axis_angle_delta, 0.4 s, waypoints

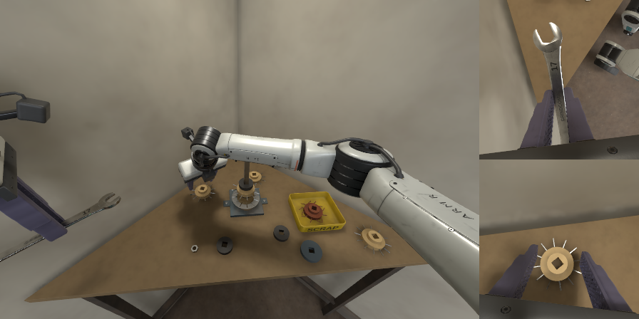R 596 67 54, 41 20 -89, 43 -90 0, 65. L 360 290 221, 0 0 -100, -80 -60 0, 17. Base. Camera 155 -12 507, 76 -11 -64, -14 -99 0

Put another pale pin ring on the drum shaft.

right position: 0.0 0.0 -2.3; rotation: 0.57 -0.81 -0.15 0.1; gripper: 1.0
left position: 0.0 0.0 0.0; rotation: -0.72 -0.24 0.66 0.9; gripper: 0.0
base: 0.0 0.0 0.0
